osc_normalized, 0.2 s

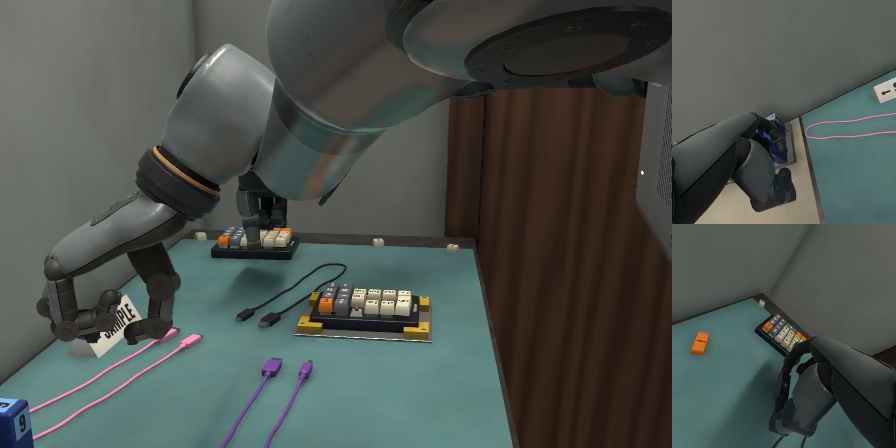R 618 -230 55, -1 1 -100, 23 -97 -1, 18, tips 18 23 107, 26 70 109, 6 44 66, -13 42 58. L 561 224 109, 1 1 -100, -90 -43 -1, 9, tips 17 -28 108, 26 -64 109, 6 -44 74, -13 -40 67. Camera 243 672 348, 26 -93 -26, -96 -27 0

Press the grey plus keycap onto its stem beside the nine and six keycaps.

[-0.053, 0.016, 0.003, -0.007, -0.005, 0.310, 0.94, 0.000, 0.000, 0.000, 0.000, 0.000, 0.000, 0.000, 0.000, 0.000, 0.000, 0.000, 0.000, 0.000, 0.000, 0.000, 0.000, 0.000, 0.000, 0.81, 0.000, 0.000, 0.000, 0.000, 0.000, 0.000, 0.000, 0.000, 0.000, 0.000, 0.000, 0.000]
